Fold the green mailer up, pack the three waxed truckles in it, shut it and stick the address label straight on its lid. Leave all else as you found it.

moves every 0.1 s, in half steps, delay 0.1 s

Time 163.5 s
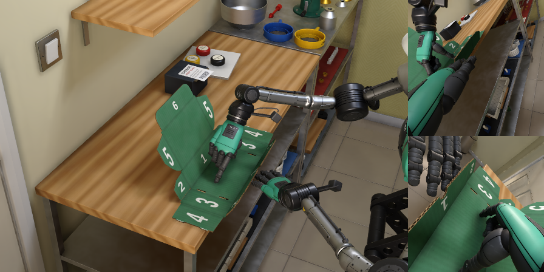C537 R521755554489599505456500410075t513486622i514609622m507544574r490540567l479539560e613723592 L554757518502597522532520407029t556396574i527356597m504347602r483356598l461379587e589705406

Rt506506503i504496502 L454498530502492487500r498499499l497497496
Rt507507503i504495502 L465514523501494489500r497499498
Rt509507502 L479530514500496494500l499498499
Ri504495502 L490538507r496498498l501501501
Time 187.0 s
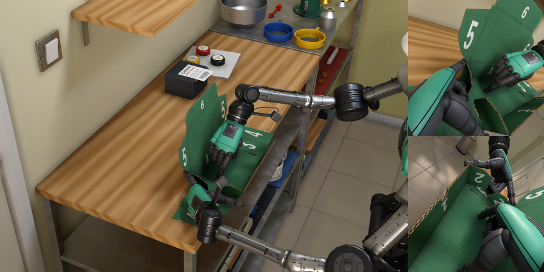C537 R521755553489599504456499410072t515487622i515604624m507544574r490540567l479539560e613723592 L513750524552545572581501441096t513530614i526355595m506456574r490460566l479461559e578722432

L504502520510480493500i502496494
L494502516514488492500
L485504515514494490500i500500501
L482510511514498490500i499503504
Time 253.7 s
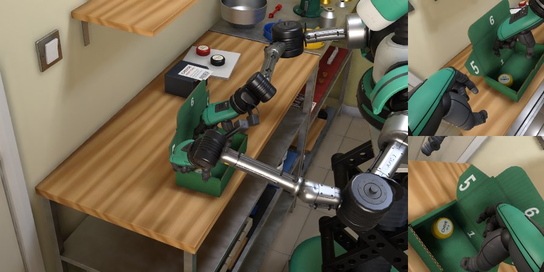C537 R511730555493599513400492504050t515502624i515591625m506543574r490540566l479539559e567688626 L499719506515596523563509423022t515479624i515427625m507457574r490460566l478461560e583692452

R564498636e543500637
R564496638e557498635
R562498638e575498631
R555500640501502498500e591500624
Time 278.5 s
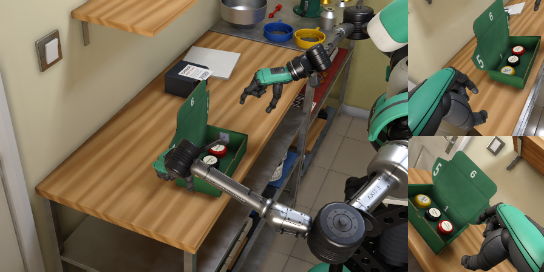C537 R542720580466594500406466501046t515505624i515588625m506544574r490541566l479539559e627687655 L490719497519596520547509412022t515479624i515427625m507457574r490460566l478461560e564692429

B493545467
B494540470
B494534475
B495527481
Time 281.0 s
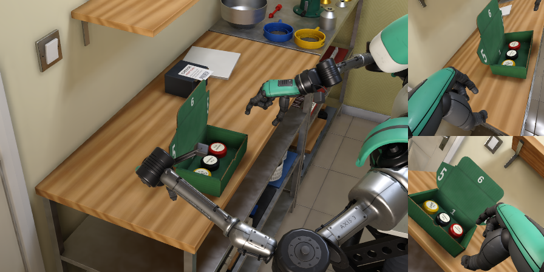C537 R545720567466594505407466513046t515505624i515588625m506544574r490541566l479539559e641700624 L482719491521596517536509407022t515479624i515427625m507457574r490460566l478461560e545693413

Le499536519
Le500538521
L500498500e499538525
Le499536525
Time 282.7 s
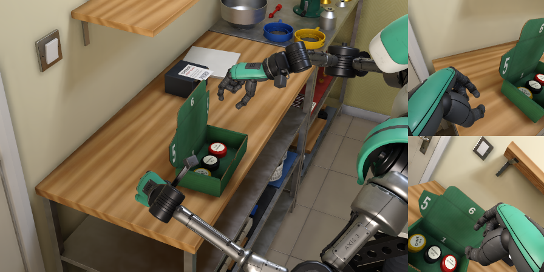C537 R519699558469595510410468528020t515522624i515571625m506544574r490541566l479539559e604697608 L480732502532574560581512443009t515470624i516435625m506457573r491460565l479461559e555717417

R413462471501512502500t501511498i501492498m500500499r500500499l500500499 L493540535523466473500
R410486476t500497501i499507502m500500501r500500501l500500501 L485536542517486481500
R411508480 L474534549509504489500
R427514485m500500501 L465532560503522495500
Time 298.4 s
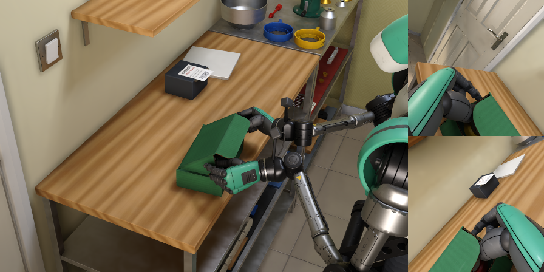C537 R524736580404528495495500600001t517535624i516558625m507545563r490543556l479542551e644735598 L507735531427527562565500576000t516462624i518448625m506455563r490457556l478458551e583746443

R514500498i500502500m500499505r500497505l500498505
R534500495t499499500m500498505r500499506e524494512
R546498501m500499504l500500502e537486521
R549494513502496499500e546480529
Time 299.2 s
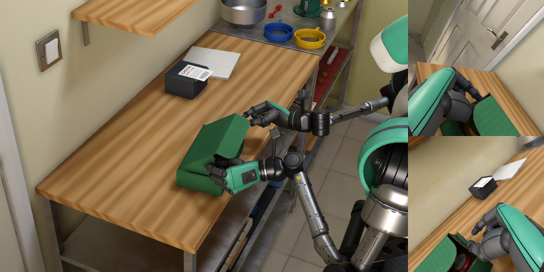C537 R536734584407534483481499598003t515533624i516560625m507542573r490540566l478539559e656727608 L507735531427527563565500576000t516462624i518448625m506455563r490457556l478458551e583746443

R500468544511440472500
R498466538511442472500
R490460524511448474500m500500501
R478450504514452475500
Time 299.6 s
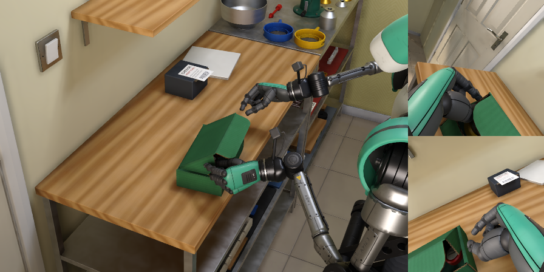C537 R536728591431554452443500582003t515533624i516560625m506543574r490540566l479539559e663702623 L507735531427527562565500576000t516462624i518448625m506455563r490457556l478458551e583746443

R470442488517452472500
R466438474518450470500
R463442458519450472500
R462458440520456474500
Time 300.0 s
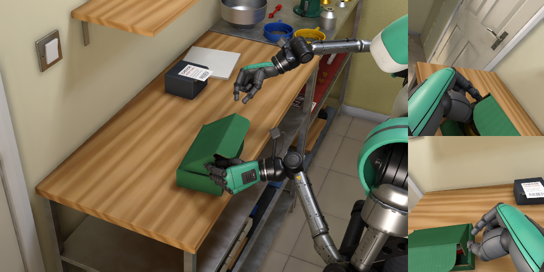C537 R531717587463571440418505557003t515533624i516560625m506543575r490540566l479539559e653693627 L507735531427527562565500576000t516462624i518448625m506455563r490457556l478458551e583746443

R460476424519464478500e387496482
R458492410518472482500
R461500415516480485500
R472502437514488490500
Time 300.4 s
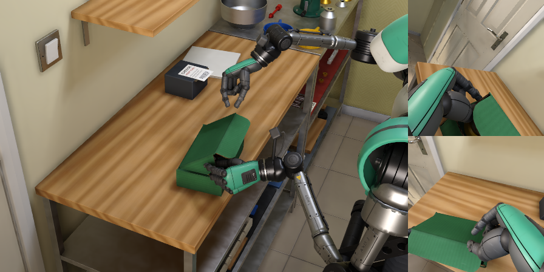C537 R523713570491583445407513535003t515533624i516560625m506543575r490540566l479539559e629693623 L507735531427527562565500576000t516463624i518448625m506455563r490457556l478458551e583746443

R481500464507494496500
R492500486503498497500
hold
R500500500
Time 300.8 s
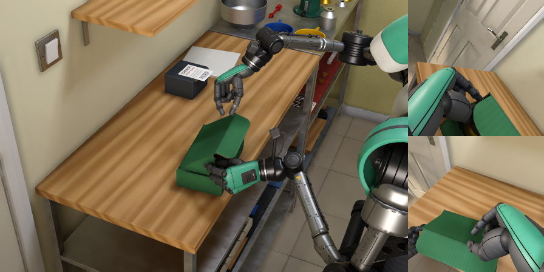C537 R520713564497586449407515532003t515533624i516560625m506543575r490540566l479539559e618692619 L507735531427527562565500576000t516463624i518448625m506455563r490457556l478458551e583746443

hold
hold
R504508501500500506500t500497501i500503500
R508516498501500510500t500492501i499509500
R511524495504500515500t500487500i499513500
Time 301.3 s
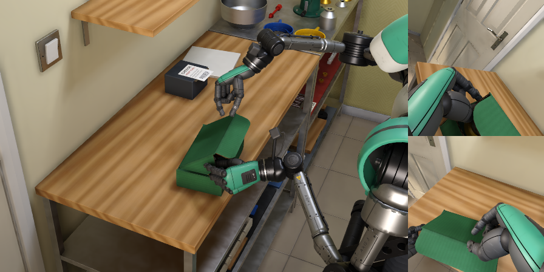C537 R520714564494586449406513532005t515532624i516561625m506543575r490540566l479539559e619693619 L507735531427527563565500576000t516463624i518448625m506455563r490457556l478458551e583746443

R513530494505500517500
R510534493506500513500
R505536496506500507500
R501532498505498503500 Lt503488496
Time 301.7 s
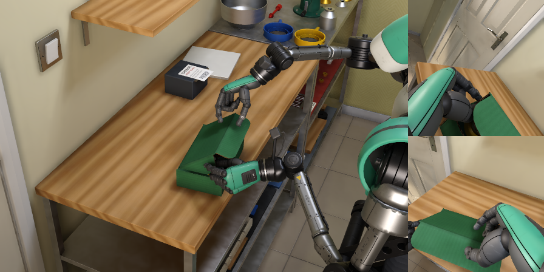C537 R522721562485587453405502532022t515521624i515573625m506543575r490540566l479539559e624696621 L507735531427527563565500576000t516463624i518448625m506455563r490457556l478458551e583746443

R500526500504500499500
R500516500 L499502502
hold
Rt498501501
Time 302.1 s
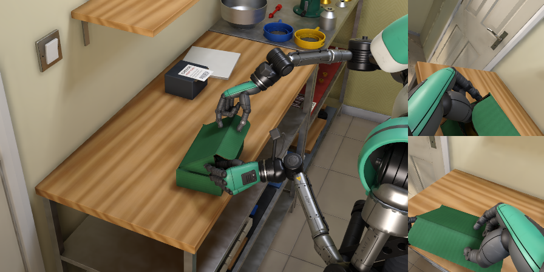C537 R522724562485588455405501532024t516519624i515573625m506543575r490540566l479539559e625698621 L507735531427527563565500576000t516463624i518448625m506455563r490457556l478458551e583745443

hold
Rt498502501 Lt503491497i501511496
Lt501497499i500504499
Rt497502500 Lt500501500i500499500
Rt497502499 Lt500501500
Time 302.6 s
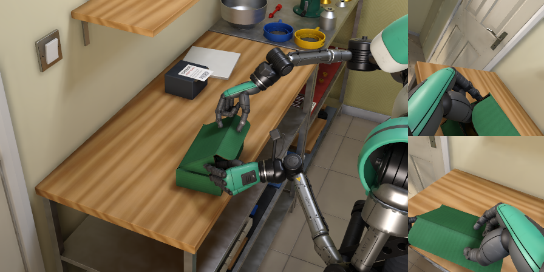C537 R522724562486588454405501532024t516519625i515573625m506543575r490540566l479539559e625698621 L507736531427526563565500576000t516463624i519448626m506455563r490457556l478458551e583745443

Lt501502500i500498500
Lt501502500i500498500
Rt498503499 Lt501506500i499492500m500500502r500501502l500501501
Lt500513500i498487500m500501506
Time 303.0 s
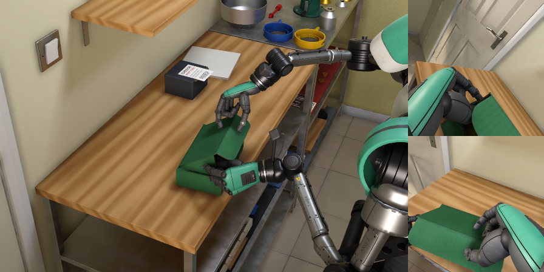C537 R522724562486588454405501532024t515519624i515573625m506543575r490540566l479539559e625698621 L507736531427527563566500576000t515465624i518445626m506455563r490457556l478458551e583745443

Lt500521500i497483500m500502507r500501505l500501504
Lt501527499i498482500m500501507l501501504
Lt502530497i499482500m500500505r500501507l501501506
Rt501504501 Lt502530496i499482500
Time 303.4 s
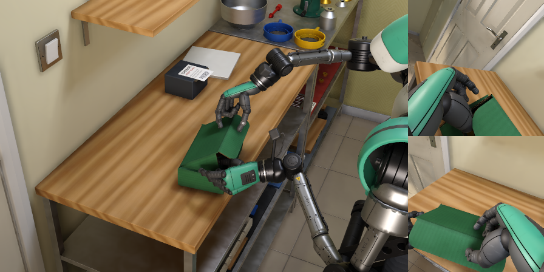C537 R522725563486588455405501532024t513519624i515573625m506543575r490540566l479539559e625698621 L507735531427527563566500576031t514488624i516425626m506457571r490458561l478460555e583745443

Lt502526495i499485500m500499502r500502503l501501504
Rt502504501 Lt501516496m500500501r500500502l500500502
Rt502504500 L504498499t503508498r500500501
L515494485t504501500
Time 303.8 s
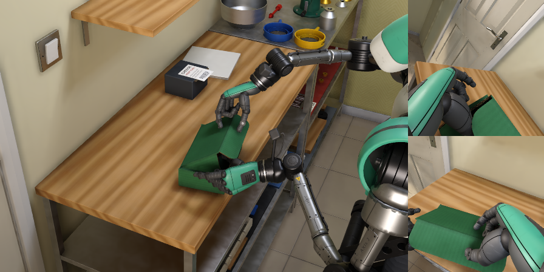C537 R522725562486588455405501532024t514519625i515573625m506543575r490540566l479539559e625698621 L507735531427527563566500576068t514515620i515408626m506456574r490460565l478461559e583745443

Rt502504499 L525490470499500498500t505497501
Rt500504499 L530486458499504496500t505494502l501500500e511492451
Re501496504 L527484455497510497500t504493502e505482436
R500506500t497503499 L507486459491524492500t503496501e489466418
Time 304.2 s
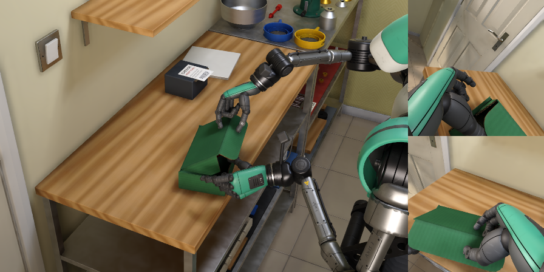C537 R522725562486588454405501532022t518522624i515573625m506543575r490540566l479539559e625698621 L512734524429528564567500574064t516511621i515408626m506457574r490460566l479461559e585745436

L485486463485540490500t501496500e469442399
Rt496501500 L471484463480552487500e446406378
Rt497500500 L466484460477560484500t498495502
L466482462477562484500t497492503e449354388
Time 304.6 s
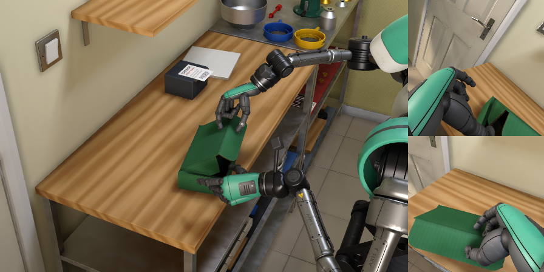C537 R522725562485588455405501532020t516523624i515573625m506543575r490540566l479539559e625697621 L510731516454542579587502549059t518506622i515408626m506457574r490460566l479461559e578732415

Rt498499500 L467482466479560485500e461356415
L471482471482554487500e459352443
Rt498499500 L473486479483546490500
Rt499498500 L474488482483540492500
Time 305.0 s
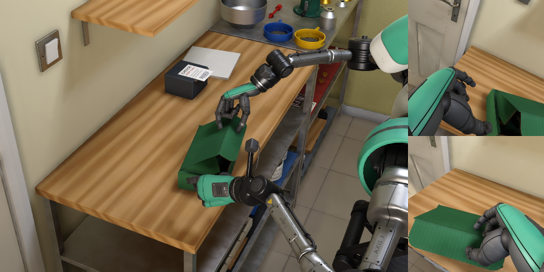C537 R522725562485588455405501532021t514522624i515574625m506543575r490540566l479539559e625698621 L505727510494557582600498509052t515499625i515408626m506457574r490460566l479461559e568701396

L474490482484536494500
Rt500499500 L471490492482536503500
Rt501499500 L471494506478540510500
L471496523474548518500
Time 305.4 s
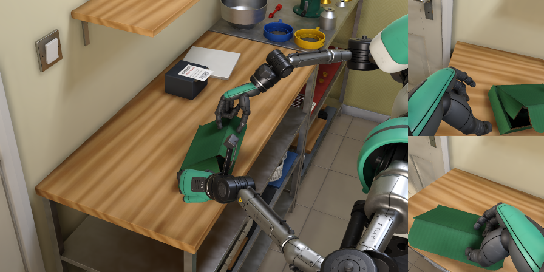C537 R522725562485588455405501532023t514521624i515574626m506543575r490540566l479539559e625698621 L499726507515568572598497482051t515499625i515408626m506457574r490460566l479461559e563688395

Rt501500500 L467496537471554529500
Ri499498499 L465498543469558536500
L465498545465558539500
L465498545465556539500
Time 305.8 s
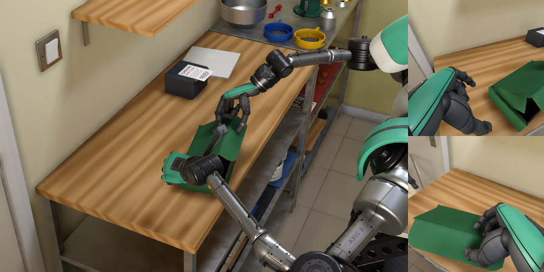C537 R522725562485588455405501532024t514520624i515574625m506543575r490540566l479539559e625698621 L492726514523585547583508444051t515499625i515408626m506457574r490460566l479461559e553703409

L465498543467556538500
Rt501503500i501497500m500500499 L465498543467556538500
Rt501508499i501493499m500500497r500500498l500500498 L465498543467556538500
Rr500500497 L473502549471556537500
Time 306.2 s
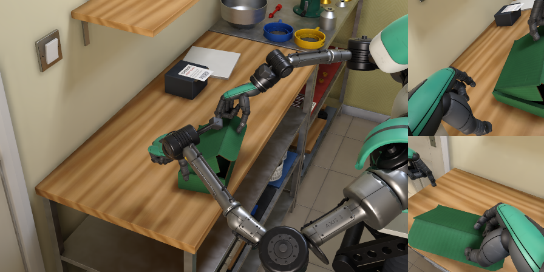C537 R522725562486588455405501532023t515520624i515574625m506543574r490540566l479539559e625697621 L484726522510598516549509413051t515499625i515408626m506457574r490460566l479461559e541705428

Rm500500497l500500497 L483506557475556536500
Ri500496500m500500497r500500497 L497512570484556532500
Rt499500500i500498500m500500497r500500497l501500498 L511520582493554527500
Rt500498500i500499500m500500497l500501498 L521524590498550523500
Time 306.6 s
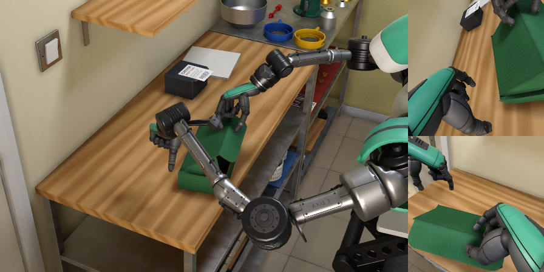C537 R522725562485588455405501532016t516526624i515571625m506543570r490540563l479539556e625697621 L481728536489599501507501400051t515499625i515408626m506457574r490460566l479461559e534702445

Ri500501500r500501499 L526524590502548520500
Rt500497500m501500500l500501500 L526528582502542516500
Ri500502500m500500502r500501501l500500501 L521532567503532512500
Rt500498500m500500503r500500502l500499502 L518540547502520508500
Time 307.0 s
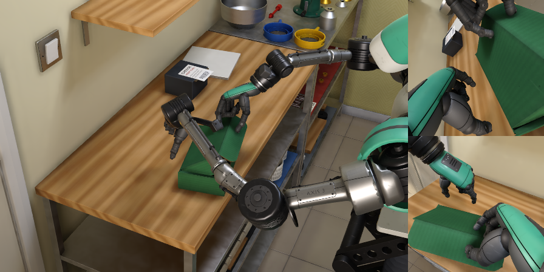C537 R522725562485588455405501532019t515523624i516572625m507543568r490541561l479540555e625697621 L485734554476597507474500403051t515499625i515408626m506457574r490460566l479461559e534703460

L518552532
Rm500500502r500500502l501499502 L518546518
Rt500501500i500499500 L522528504e505512488
Rt500502500i500497500m500500499r500500499l501500500 L520510498
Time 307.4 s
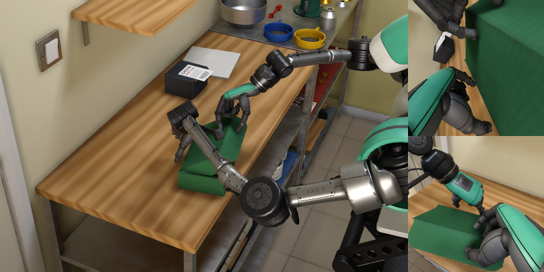C537 R522726562486588455405501532021t516522624i515573625m506543571r491541563l479539557e625698621 L489744561474596509468500405051t515499625i515408626m506457574r490460566l479461559e536707466

Rt500503500l500501498 L512504497
Rt499499501i499501501m500500503r499500502l500500502 Li502500500
Rm500499503r499500502l500500502
Rt499498500i500502500m500500502r500500502 Li503501500
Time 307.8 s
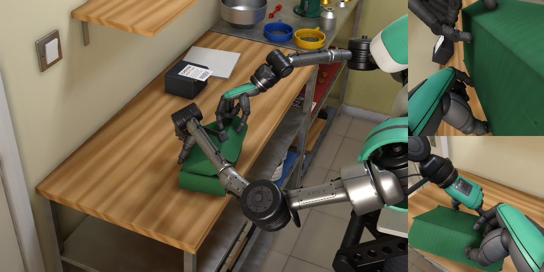C537 R522725562486588455405501532021t516521624i515572626m506543572r490540564l479539558e625697621 L491744560474596509469501405052t515499625i513407625m506457574r490460566l479461559e536707464

Rm500501501r500500502l500500501
R499502498504498507500t499499500m500501501
R499504498508496514500r500500501
R499506498511496518500 Li502500500
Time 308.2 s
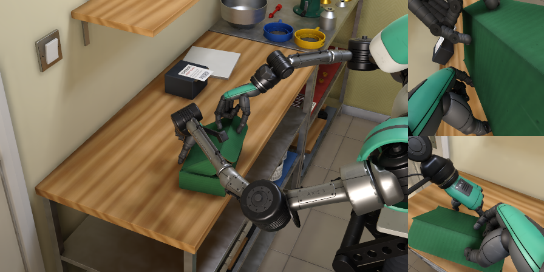C537 R522726562483588456405497531024t515519624i515573625m506544574r490540566l479539559e625698621 L491744560474596509469501405051t515499625i515408625m506457574r490460566l479461559e536707464

R499508498512498520500
R498510499514500519500t499501500
R496512499514500519500t498502500
R490516501515502516500
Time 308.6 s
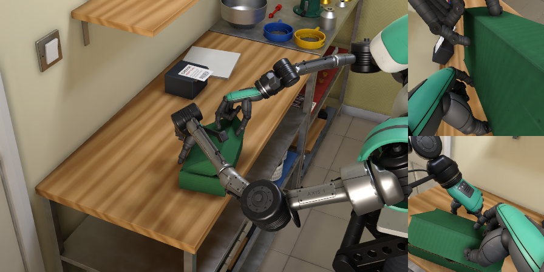C537 R521727562472589464406482529025t516518625i515573625m506544574r490540566l479539559e628700621 L491744560474596509469501405051t515499625i515408625m506457574r490460566l479461559e536707464

R484520502516502512500 Li503500500
R480522504512502505500t498504499
R479522506508502500500t498506499
R483520507505502503500t498508499
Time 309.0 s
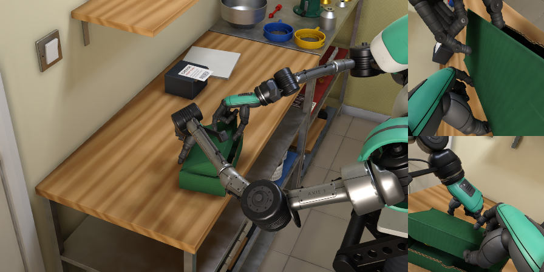C537 R518730563466590473408473528029t515514625i515573625m506544574r490540566l479539559e627702620 L491744560474596509469501405051t515499625i515408625m506457574r490460566l479461559e536707464

R491518505504502507500t498510499
R500518500504502513500t499511499 Li502500501
R506522498505500519500t499511499
R508522498506500521500
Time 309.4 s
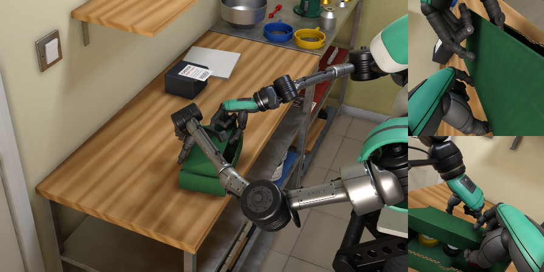C537 R517734563460588476410466528026t514518624i515573625m506544574r490541566l479539559e627705619 L491744560474596509469501405052t515499625i515407625m506457574r490460566l479461559e536707464

R510522497505500519500t499510499r500499501
R508514498504500513500
Re508506500
R500502500
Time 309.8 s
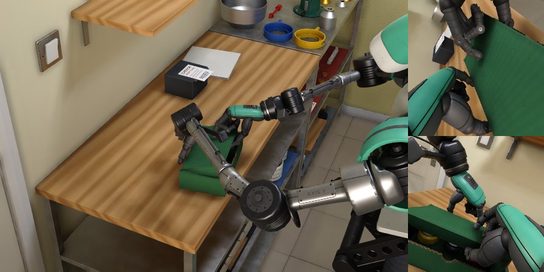C537 R519737563450584479414456526023t515520625i515574625m506544574r490540566l479539559e632710618 L491744560474596509469501405052t515499625i515407625m506457574r490460566l479461559e536707464

R500502500499502502500 Li502501500
Rr500499500
Rt500508498
Rt500507498i500501500 Lt500501500i502500501
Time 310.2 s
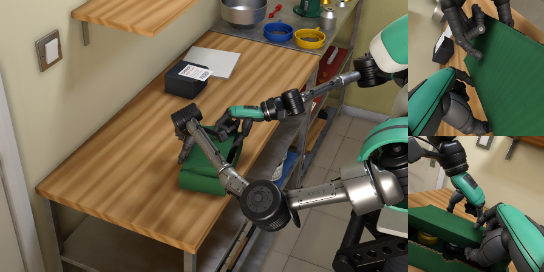C537 R519737563450584479415455526023t514520625i515574625m506544574r490540566l479539559e633710618 L491744560474596509469501405051t515499625i515408625m506457574r490460566l479461559e536707464

R504498499499500488500t500501499i500506500 Lt500506500i502494501
R512496499498498470500t500493500i500512500 Li502493500
R516494498494498464500t500486500i500515500 Li502495500
R517496495493500469500t500486500i500511500r500499499e479466508
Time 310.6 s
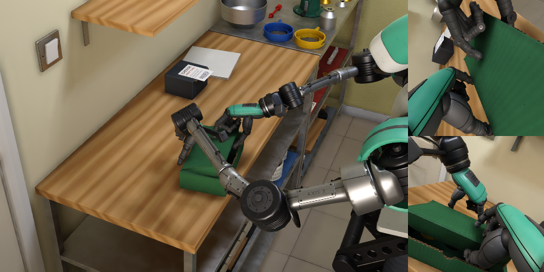C537 R521737563462590478409468526034t515514624i515582625m506544574r490540566l479539559e630707619 L491744560475596509469501405060t515504625i516401626m506457574r490460566l479461559e536708464

R513498496493500475500t500489500e483474505 L495492497500498500500i501499500
R510500497494500479500t500495500 L486478496501494502500
R508506498496500485500t500499500r500501500 L482458488501492502500i499501500
R506512498497500490500 L484442480500494500500i498501499
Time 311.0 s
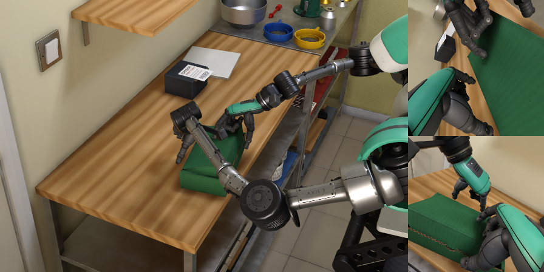C537 R524737562478594473405486527052t515502624i516594625m506544574r490539566l479539559e627702620 L489742560474596508471501404061t515505625i517401626m506457574r490460566l479461559e536707464

R506518498i499495501 L490442478
R506522498i499494501 L495454481
R504524499i499493501 L497472488
R502522501i500492501 L498488494
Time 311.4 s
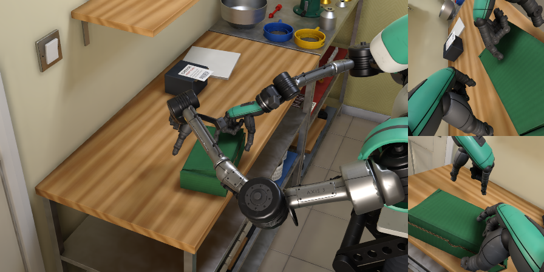C537 R525739561480594472405488527051t514503624i515595625m506544574r490540566l479539559e627702620 L487731555474596508473501404058t515505625i515406627m506457574r490460566l479461559e534703461

R502520501i500491501 L500498500
R502518499
R502514499i499490501
hold
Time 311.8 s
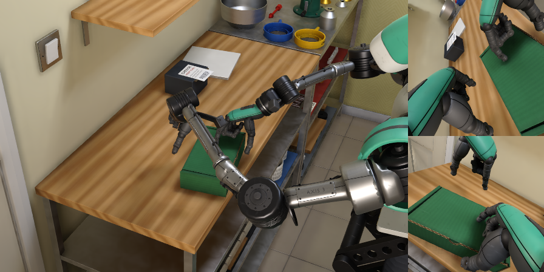C537 R525742561480594472405488527051t514503624i515594625m506544574r490540566l479539559e627703619 L487730555474596508473501404058t515505625i515406627m506457574r490460566l479461559e534702461

R502508499501500496500i499489500
hold
Ri500489500
Rt500501500 Lt500499500i500494498
R504494501t500505500 L501496489499494496500t500494500i500499499
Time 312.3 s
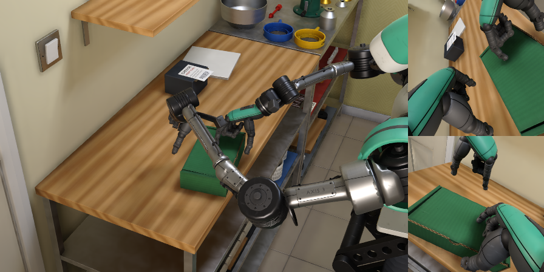C537 R525741561480594473404488527050t515503624i515592625m506544574r490540566l479539559e627703619 L487730555474596508473501404058t515505625i515406627m506457574r490460566l479461559e534702461

R504472501i500492500 L503492474498486492500t500489500i500504499
R500442508502500499500t500505500i500496500 L506484448498472486500t500489500
R499422517507502504500t500501500i500499500 L509478423500460479500t500490500i500502498
R500422537517504508500t501505500i501494500m500500499r500500499 L512474409499454475500t500490500i500505499
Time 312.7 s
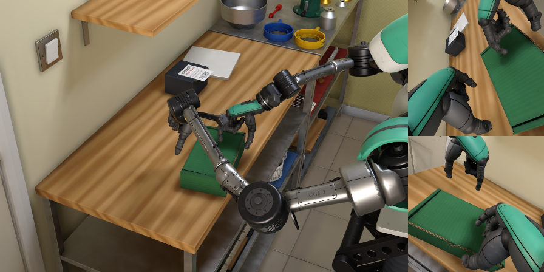C537 R525736562481595473404489527041t515507624i515583625m506544574r490540566l479539559e626701620 L488728549479598504484501401047t515495625i515410627m506457574r490460566l479461559e534703455

R501438562524506512500t500502500i500501500m500500501r500500501e518464518 L514474409499454473500t500490500i500509500
R499452585532508516500i500502500r500500501e533466520 L510478426498462478500t500490500i500511500e509490435
R498460602535510519500m500500501 L506486448498472484500t500491500i500510500
R499464615533512520500 L502492472499484490500t500493500i500511500
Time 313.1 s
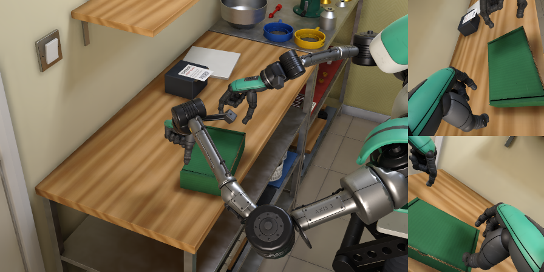C537 R525722575472596491407476528038t515510624i515582625m506544575r490540566l479539559e630694624 L491723531496600500517501401031t515483625i515418626m506457574r490460566l479461559e536702439

R498472623526512520500 Lt500496499i500507499
R497482630519512517500 L502498499t500501500i500502500
R497490634511512516500e555484509 Lt500498499i500505499
R496492638506512515500e548484507 Lt501487497i501515497m500500498r500500498l500500498
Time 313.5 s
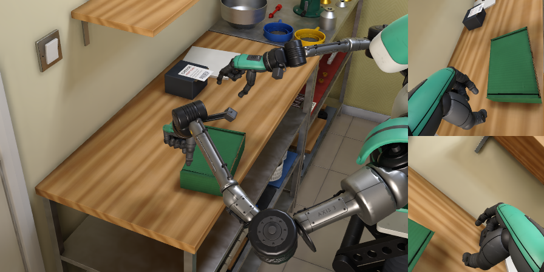C537 R524715603460591513414458529038t514510624i515583625m506544575r490540567l479539559e642690627 L492722527500600500524500403020t515477624i515428625m506457574r490460566l479461559e536702436

R496492638506514515500e537490504 Lt501500500i500501500m500500501r500500501l500501500
R496494632506514515500e528496502 Lt500503501m500500501r500500501l500500501
R498492623506512515500 Li499493501l500500501
R499496598506508513500 L500500500
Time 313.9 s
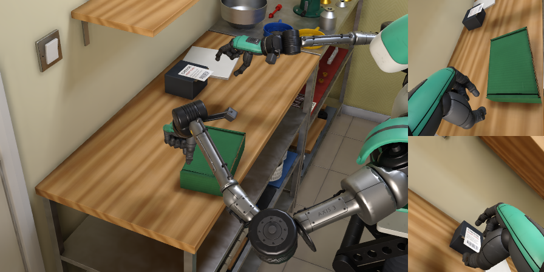C537 R523714633452585521423447535038t514510624i515583625m506544575r490540567l479539559e650688628 L492722527500600500524500403015t516474624i516432625m507457574r490460566l479461559e536702436

R498496567505506509500
R498496536
R499498511501502502500
hold
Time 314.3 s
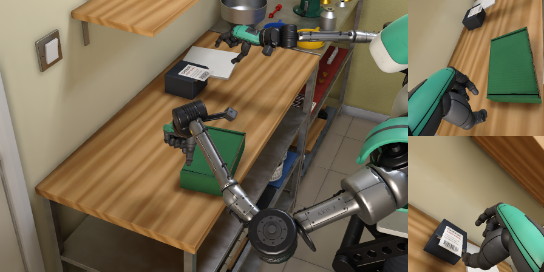C537 R523713649447581526428441537038t514510624i515583625m506544575r490540567l479539559e651688628 L492722527500600500524500403018t515477625i515430625m507457574r490460566l479461560e536702436

hold
hold
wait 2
R499500498
hold
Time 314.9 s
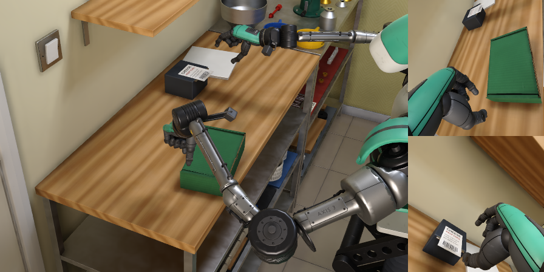C537 R523713649447581526428441537038t514510624i515583625m506544575r490540567l479539559e651688628 L492722527500600500523500403018t515477625i515430625m507457574r490460566l479461560e536702436

hold
R496516501505500509500t501501500i500498500
R493534504509500518500t501505500i500494500
R491550505513500525500
